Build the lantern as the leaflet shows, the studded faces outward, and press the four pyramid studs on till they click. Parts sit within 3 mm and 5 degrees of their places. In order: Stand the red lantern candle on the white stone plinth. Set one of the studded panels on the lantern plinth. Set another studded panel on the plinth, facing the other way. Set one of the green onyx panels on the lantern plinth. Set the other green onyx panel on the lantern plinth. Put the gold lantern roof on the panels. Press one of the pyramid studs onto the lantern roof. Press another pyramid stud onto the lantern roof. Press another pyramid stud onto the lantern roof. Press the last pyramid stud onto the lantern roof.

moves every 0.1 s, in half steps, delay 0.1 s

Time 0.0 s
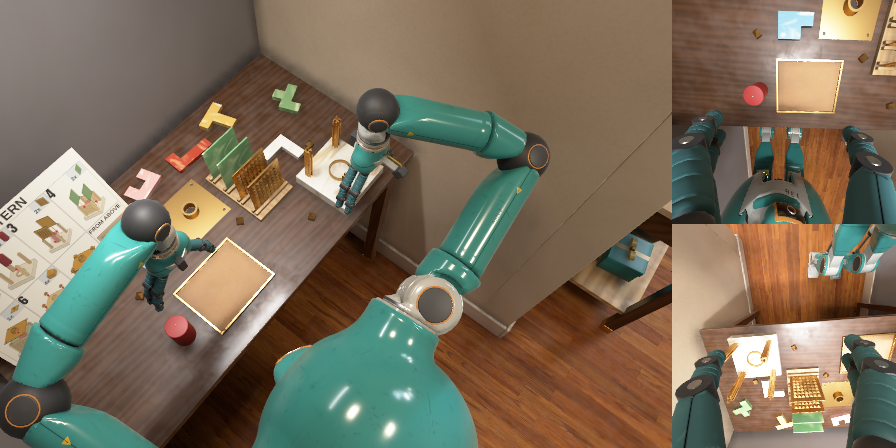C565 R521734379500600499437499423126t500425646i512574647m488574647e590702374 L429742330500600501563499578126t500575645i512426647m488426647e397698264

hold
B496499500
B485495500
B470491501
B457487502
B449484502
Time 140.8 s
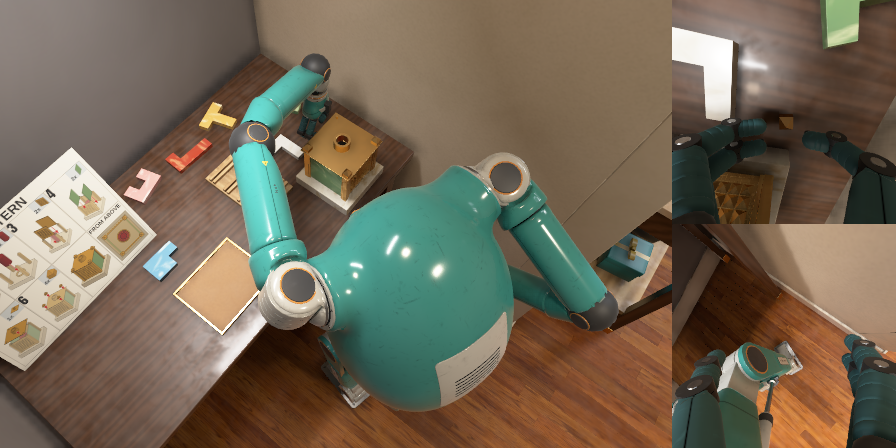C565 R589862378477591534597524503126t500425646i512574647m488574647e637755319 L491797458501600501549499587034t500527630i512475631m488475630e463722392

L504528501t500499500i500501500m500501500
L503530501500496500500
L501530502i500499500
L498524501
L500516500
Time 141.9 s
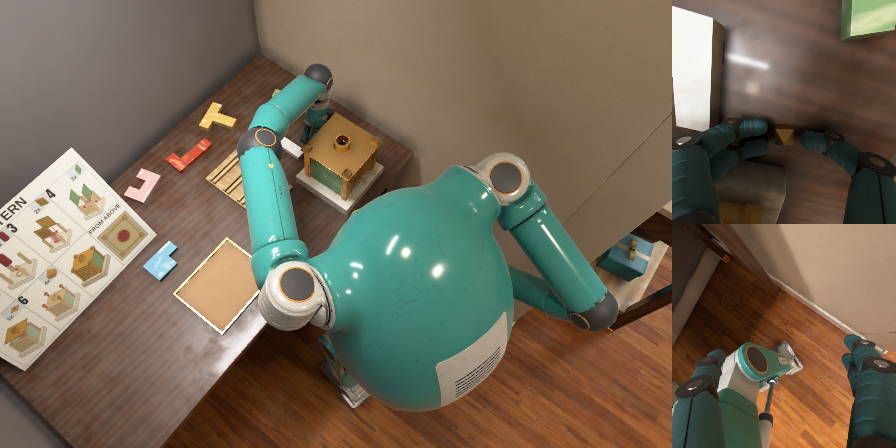C565 R589862378477591534597524503126t500425646i512574647m488574647e637755319 L492806458500600500544500590027t500522630i512478630m488479630e465727392

Lt500497500i500505500m500504500
Li500505500m500504500
Lt500498500m500504501
Lt500497500i500505501m500504501
Lt500496500i500505500m500505500
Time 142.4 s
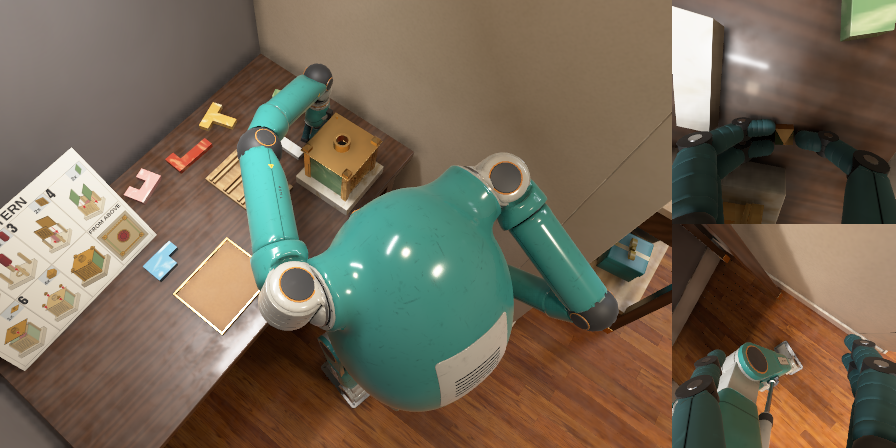C565 R589862378477591534597524503126t500425646i512574647m488574647e637755319 L492806458500600500544500590018t500519630i512484630m488484631e465727392

Lt500496500i500505500m500505500
Lt500501500i500500499m500505500
Lt500494496i500505497m500505497
Lt500487492i500511494m500510494
Lt500486491i500512494m500510493
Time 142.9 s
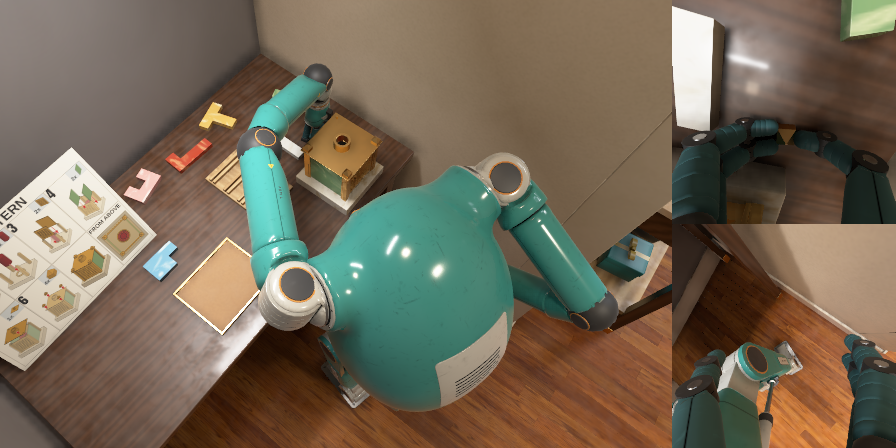C565 R589862378477591534597524503126t500425646i512574647m488574647e637755319 L492806458500600500544500590013t500517629i512487630m488487631e465727392

Lt500488493i500510495m500509494
L500488500t500487493i500511495m500511494
L500470500
L500442500t500486492
L499416498i500512494m500512493
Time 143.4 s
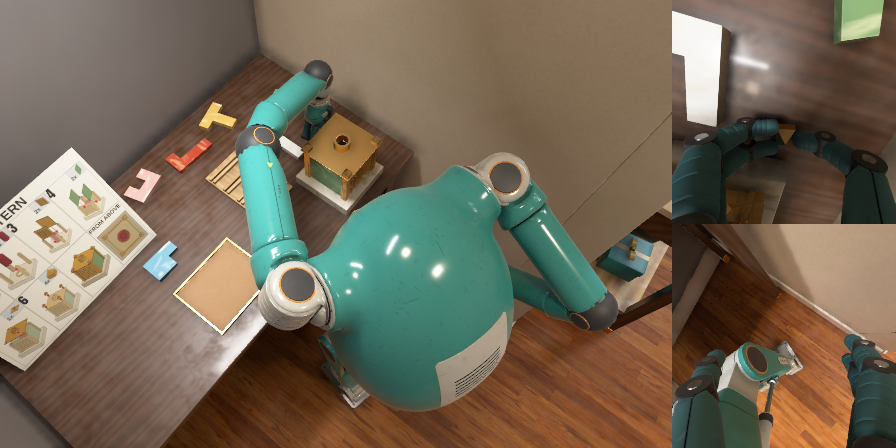C565 R589862378477591534597524503126t500425646i512574647m488574647e637755319 L492799458500600500544500590012t500516629i512487630m488487631e464723392

L501398497
L505392496500502500500t500485491
L510390491500506500500i500513493m500513492
L515392482500508500500e500428485
L529406467500512500500t500485490e500432485
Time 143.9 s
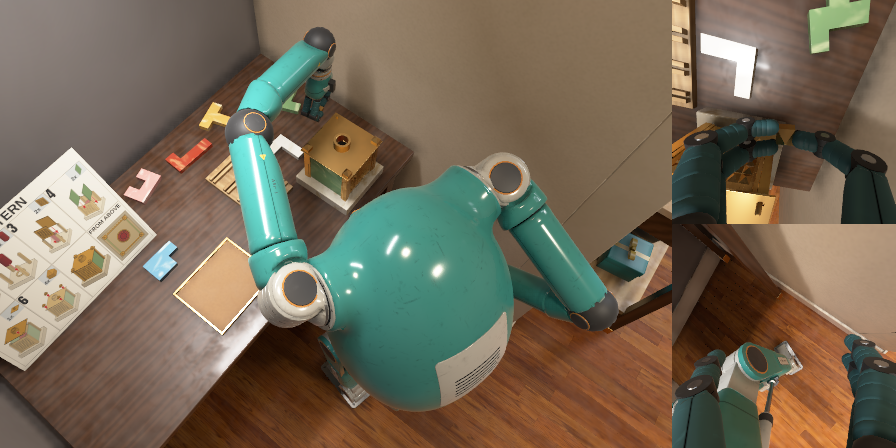C565 R589862378477591534597524503126t500425646i512574647m488574647e637755319 L494770456500600501547499588012t500516629i512487630m488487631e462705389

L542424455500518500500t500484490i500514493m500514492
L545450452500520500500
L537476459500518500500i500514492m500514491
L525492473t500483489
L511498488497504499500i500515492m500515491
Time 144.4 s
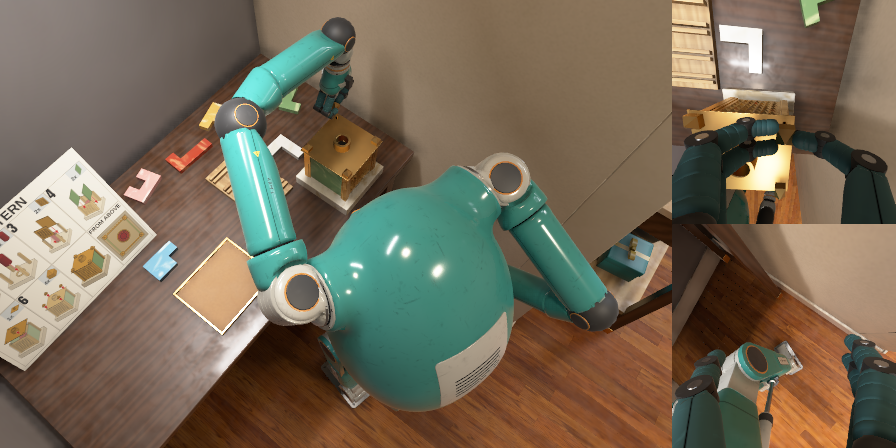C565 R589862378477591534597524503126t500425646i512574647m488574647e637755319 L504758446499600502560499580012t500516629i512487631m488487631e460696385

hold
hold
hold
L501514502499498503500
L503526503497496503500
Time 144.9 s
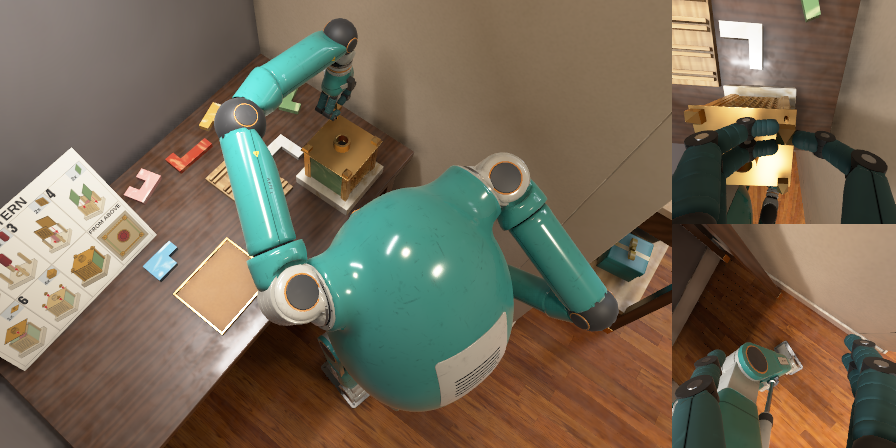C565 R589862378477591534597524503126t500425646i512574647m488574647e637755319 L504759445499600500560500580012t500516629i512487631m488487631e460696386

L503530503499496503500
L501524502
L500514500
hold
hold
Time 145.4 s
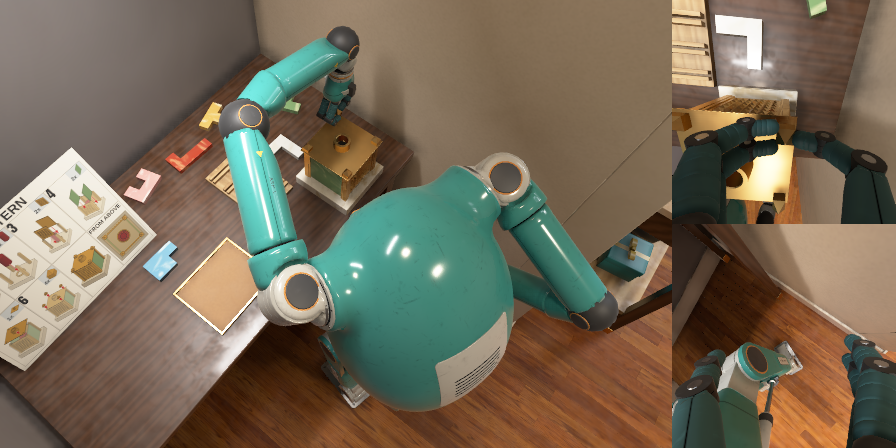C565 R589862378477591534597524503126t500425646i512574647m488574647e637755319 L505764446498600500558501581012t500516629i512487631m488487631e461699387

hold
L500502500498500501500
L499506498
L499510498
L500510500
L500510500
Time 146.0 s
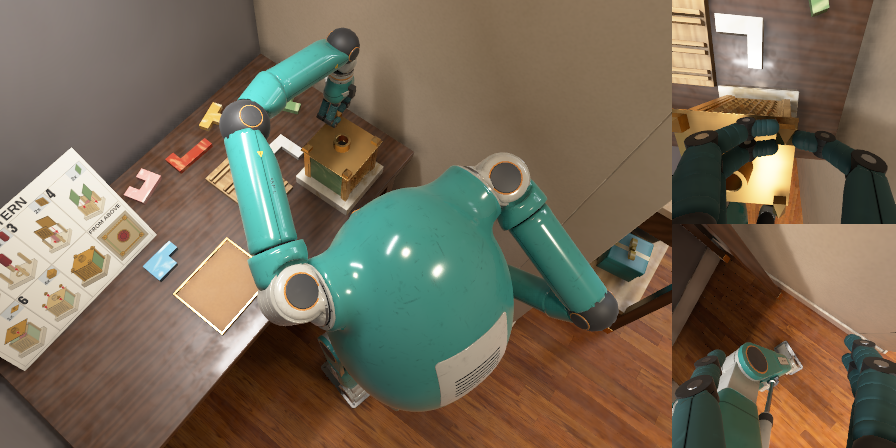C565 R589862378477591534597524503126t500425646i512574647m488574647e637755319 L505766445498600499558502581012t500516629i512487631m488487631e461700387

L500510500
L500512500
L500512500
L500516500
L500520500
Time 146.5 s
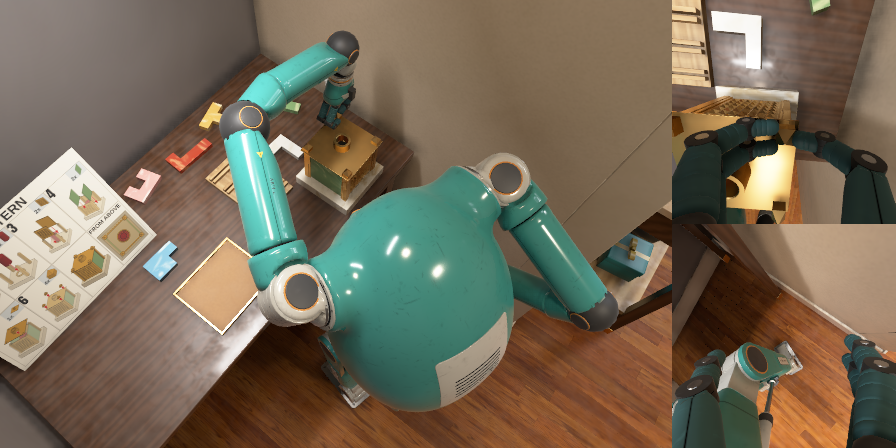C565 R589862378477591534597524503126t500425646i512574647m488574647e637755319 L505768445498600499558502581012t500516629i512487630m488487631e461700388

L500520500
L501500502
hold
hold
hold
hold
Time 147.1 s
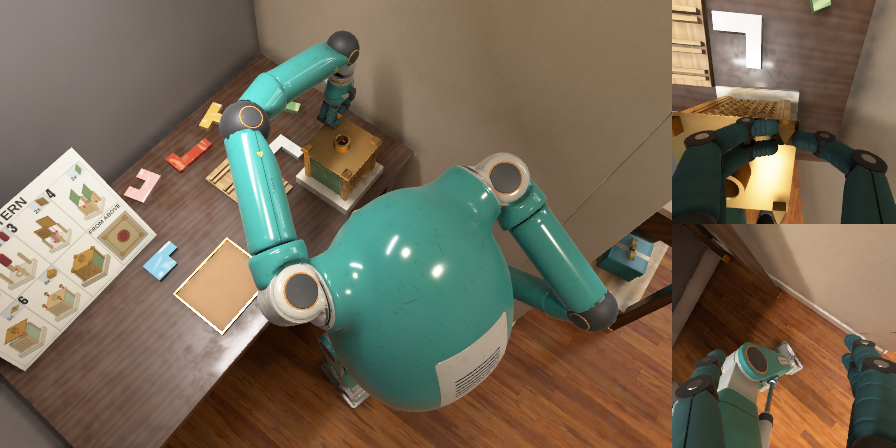C565 R589862378477591534597524503126t500425646i512574647m488574647e637755319 L505768445498600499558502581012t500516629i512487631m488487631e461701388

hold
L500498500
L500494500
hold
hold
L500500500
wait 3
Lt500489494i500510495m500509495
Lt500498499i500502499m500502499
Lt500501500i500499500m500499500
Lt500503500i500497500m500497500
Lt500504500i500497500m500496500
Lt500506500i500493500m500493500
Lt500506500i500493500m500493500
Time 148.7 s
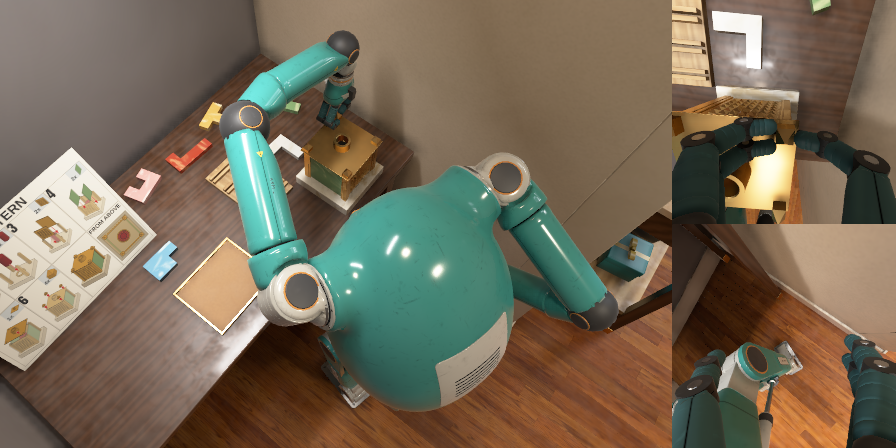C565 R589862378477591534597524503126t500425646i512574647m488574647e637755319 L505767445498600499558502581019t500520630i512484631m488484631e461700388

Lt500503499m500495499
hold
Lt500499500i500499499
L500492500
L500468500
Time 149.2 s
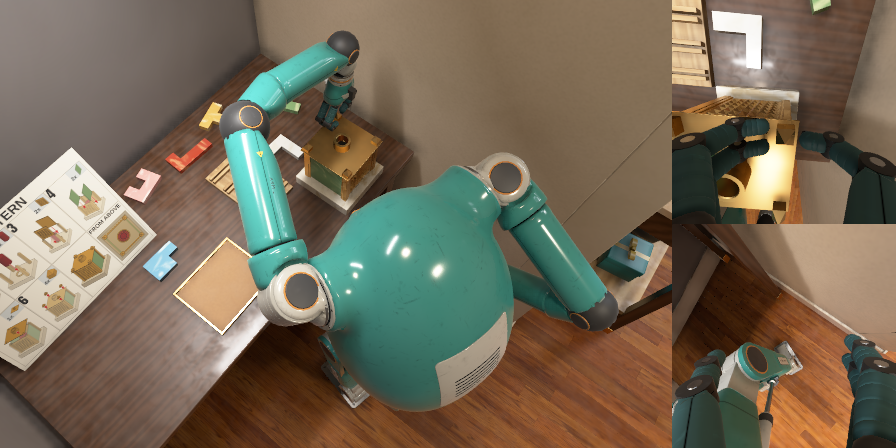C565 R589862378477591534597524503126t500425646i512574647m488574647e637755319 L505767445498600499558502581028t500523629i512478631m488478630e461700388

L500442494
L497422478
L491424452t500504500i500496500m500496500
L486450418
L485478394
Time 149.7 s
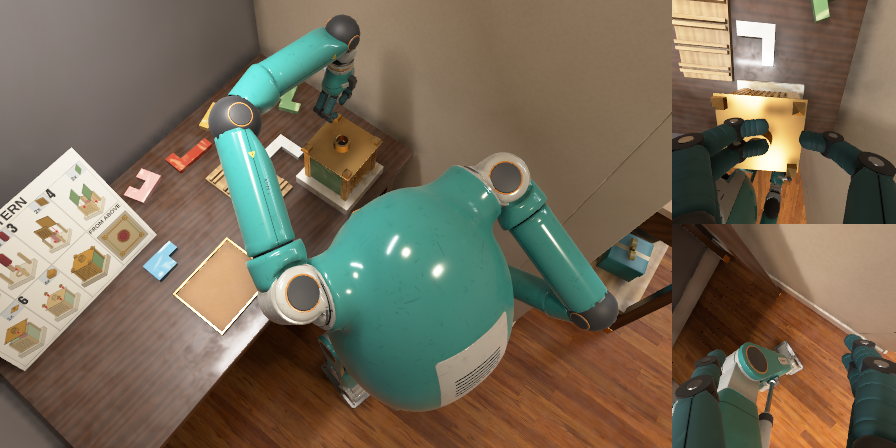C565 R589862378477591534597524503126t500425646i512574647m488574647e637755319 L503750435498600499558502581033t500526629i512475630m488476631e455689380

L482488384
L481488382499500498500
L484490383e441470433
L484490383
L483490388
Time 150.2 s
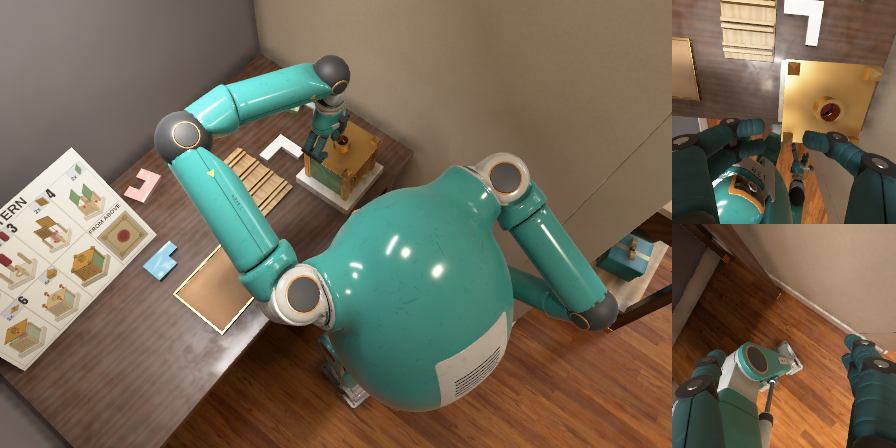C565 R589862378477591534597524503126t500425646i512574647m488574647e637755319 L498747403499600501559500581036t500527629i512474630m488474631e437681363

L485492402499500498500
L489496426
L493496452
L498498480
hold
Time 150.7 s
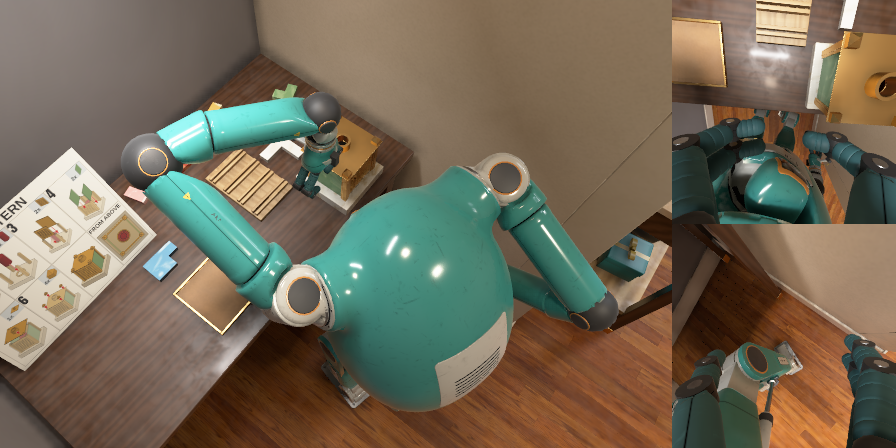C565 R589862378477591534597524503126t500425646i512574647m488574647e637755319 L496746386500600501558499581036t500527629i512474630m488474631e430679353

L500500500
hold
L500500500
hold
hold
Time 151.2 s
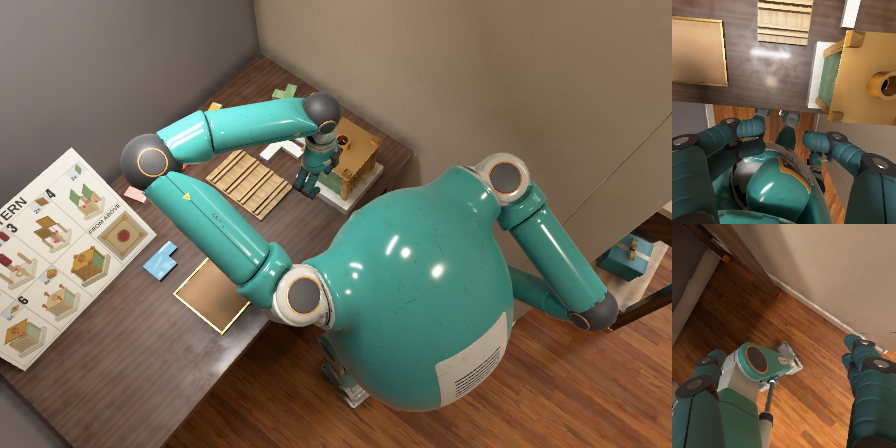C565 R589862378477591534597524503126t500425646i512574647m488574647e637755319 L496746386500600500559500581036t500527629i512474630m488474631e430679353

hold
hold
hold
hold
hold
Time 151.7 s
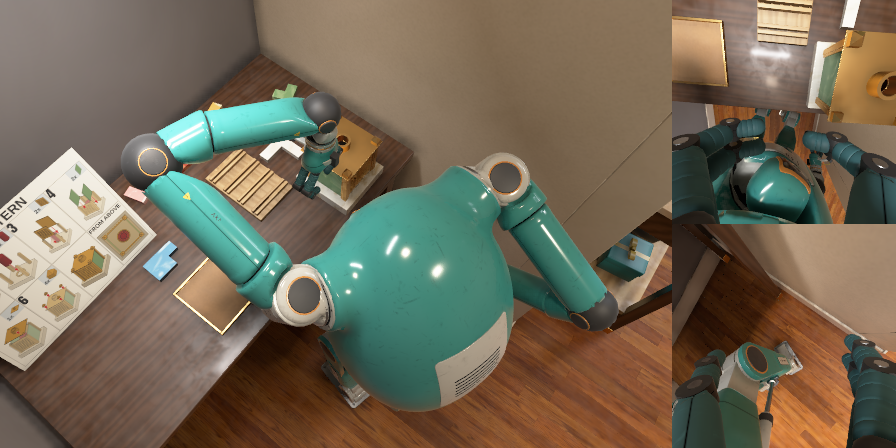C565 R589862378477591534597524503126t500425646i512574647m488574647e637755319 L496746386500600500559500581036t500527629i512474630m488474631e430679353

done
